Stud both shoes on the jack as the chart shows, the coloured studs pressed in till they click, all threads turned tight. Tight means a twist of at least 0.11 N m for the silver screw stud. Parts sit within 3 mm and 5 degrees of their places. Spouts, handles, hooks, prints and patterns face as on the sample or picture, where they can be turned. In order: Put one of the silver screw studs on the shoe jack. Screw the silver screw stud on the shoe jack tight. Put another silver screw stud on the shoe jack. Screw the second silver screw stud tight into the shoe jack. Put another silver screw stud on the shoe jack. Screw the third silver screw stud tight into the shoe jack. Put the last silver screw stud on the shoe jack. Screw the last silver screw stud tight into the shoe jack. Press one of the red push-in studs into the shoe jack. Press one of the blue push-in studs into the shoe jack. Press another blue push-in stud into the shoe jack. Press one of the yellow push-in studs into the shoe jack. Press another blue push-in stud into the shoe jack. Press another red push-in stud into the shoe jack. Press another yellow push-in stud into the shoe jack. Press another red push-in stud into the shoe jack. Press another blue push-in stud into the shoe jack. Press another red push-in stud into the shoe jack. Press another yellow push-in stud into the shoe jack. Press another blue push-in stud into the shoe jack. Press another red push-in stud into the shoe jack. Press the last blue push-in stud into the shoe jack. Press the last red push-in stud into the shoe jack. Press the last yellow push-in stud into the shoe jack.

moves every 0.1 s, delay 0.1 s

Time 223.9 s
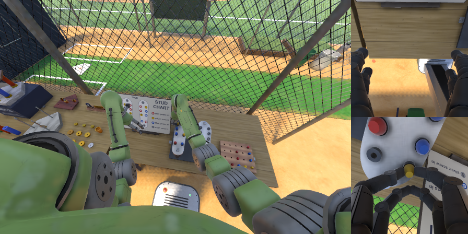C556 R501683362497599512404500473009t518487643i518513643m482506645r482497645e530628282 L427659334500600500599500483126t518574647i518426647m482426647r482574647e447622264

R501494498
Rt501542469i500446449
hold
hold
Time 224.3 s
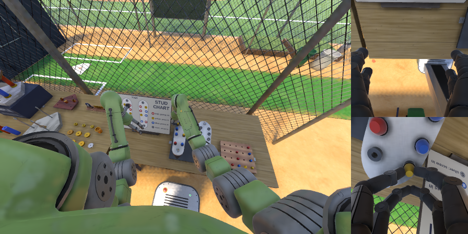C556 R501682361497599513404500473009t518488643i518513644m482506645r482497645e530629280 L427659333500600500599500483126t518574647i518426647m482426647r482574647e447622263

R502498498t500534479i500454465m500455460r500545458
Rt500512495i500481492m500481491r500519490
Rt500499500i500500501m500500501r500500501
R501497499t500498500i500500499m500501500r500499500
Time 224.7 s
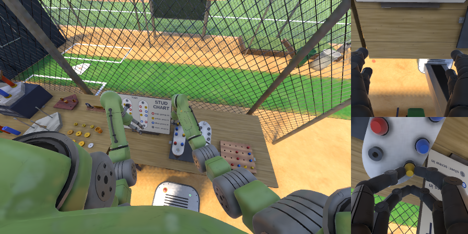C556 R501682361496599513404500473011t518487644i518515645m482507646r482496646e530629281 L427659333500600500599500483126t518574647i518426647m482426647r482574647e447622263

R501495499t500498499i500500499m500501499r500499499
R501491499t500498500i500501499m500501499r500499499
R502484499500504500500i500502500m500502499r500498499
R505477499500508500500t500497501i500503501m500505500r500495500
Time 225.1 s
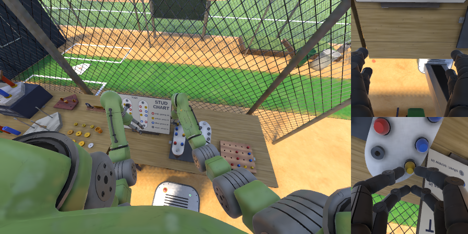C556 R501679361497599513404500473014t518485643i518516645m482509646r482494646e530628281 L427659334500600500599500483126t518574647i518426647m482426647r482574647e447622263

R517474496500510500500t500497502m500510501r500489501
R531476492499510500500i500502501r500488501
R545485489499510500500t500498502i500502501r500490501
R554494487499510500500t500498501i500502501m500503500
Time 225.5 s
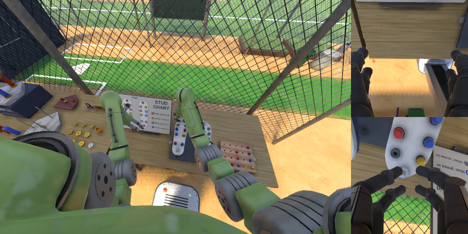C556 R513669359499599514401500489021t518482646i518519646m482519647r482483647e535629279 L427659333500600500599500483126t518574647i518426647m482426647r482574647e448622263

R558500487499510499500
R558501487499510499500
R558500487499511499500
R557500486500511499500
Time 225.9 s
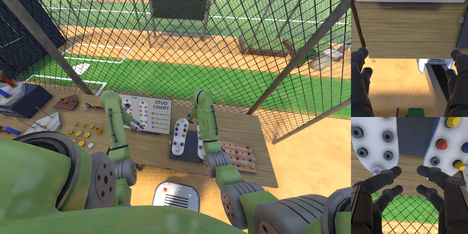C556 R534669355500599513400500502023t518480646i518520646m482520646r482480647e542632275 L427659334500600500599500483126t518574647i518426647m482426647r482574647e447622264

R557500486500510499500
R557501487500510499500
R557503487500510499500
R556505487500510500500
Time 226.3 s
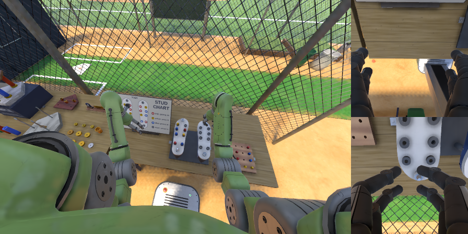C556 R561669349503599513402501519023t518480646i518520646m482520646r482480647e552635269 L427659334500600500599500483126t518574647i518426647m482426647r482574647e447622264

R555509487500510500500
R555512487500510499500
R554515487500510499500
R552518487500510499500
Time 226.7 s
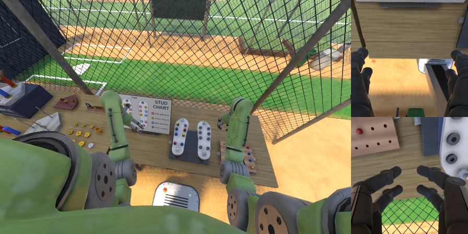C556 R582673344504599512405500532023t518480646i518520646m482520646r482480647e558636267 L427659334500600500599500483126t518574647i518426647m482426647r482574647e447622264

R551522487500511499500
R550524487501511499500
R549525488501510499500
R549526488501510499500
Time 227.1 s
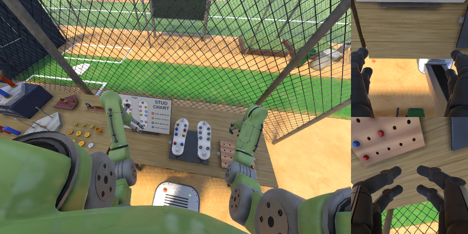C556 R607684339507599512412500548023t518480646i518520646m482520646r482480647e566637265 L427659334500600500599500483126t518574647i518426647m482426647r482574647e447622264

R549527488501510498500
R548527487501510498500
R548527488501510499500
R546527488501510499500
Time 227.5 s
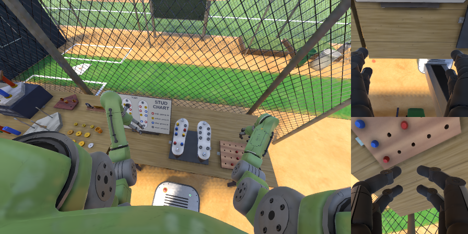C556 R628696334509599511420501560023t518480646i518520646m482520646r482480647e575636266 L427659334500600500599500483126t518574647i518426647m482426647r482574647e447622264

R539530490501510499500
R531534492502510498500
R518530494502510498500
R507523497502510499500
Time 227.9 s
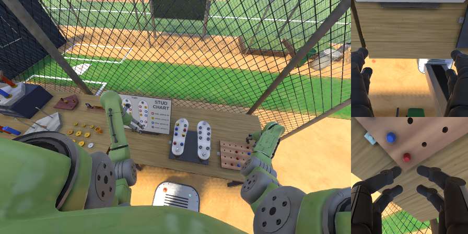C556 R641709331511599511429500570023t518480646i518520646m482520646r482480647e581632268 L427659334500600500599500483126t518574647i518426647m482426647r482574647e446622264

R501512499501506499500
R499504499
hold
hold
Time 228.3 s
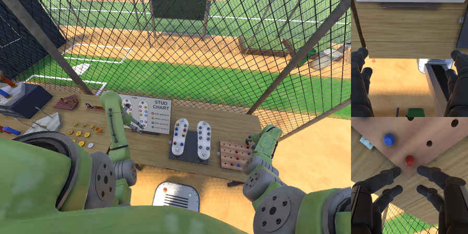C556 R642714330513599511434500575023t518480646i518520646m482520646r482480647e583632269 L427659334500600500599500483126t518574647i518426647m482426647r482574647e447622264

hold
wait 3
R498498500
hold
R499499499
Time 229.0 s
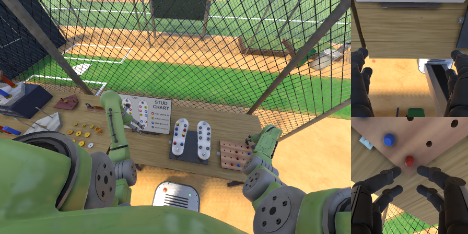C556 R642713331513598511434500575023t518480646i518520646m482520646r482480647e582632269 L427659334500600500599500483126t518574647i518426647m482426647r482574647e447622264

hold
R499503499
R499511499
R499515499
